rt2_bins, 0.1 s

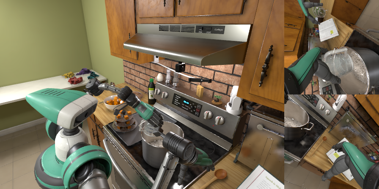R 330 -497 284, 0 0 -100, 100 0 0, 96, tips 15 -12 123, 21 106 124, 4 106 125, -13 107 122, -28 104 102. L 432 -158 268, 58 1 -82, 1 100 2, 86, tips 15 6 125, 21 -94 125, 5 -96 125, -12 -97 122, -28 -88 109. Base. Camera -40 -732 784, 53 74 -42, 81 -59 -3

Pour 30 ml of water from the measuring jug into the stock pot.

0 128 128 128 128 128 128 0 128 128 128 128 128 128 128 128 128 128 128 128 128 128 128 128 127 128 128 143 128 67 128 128 128 128 128 128 128 128 128 128 128 128 128 128 128 128 128 128
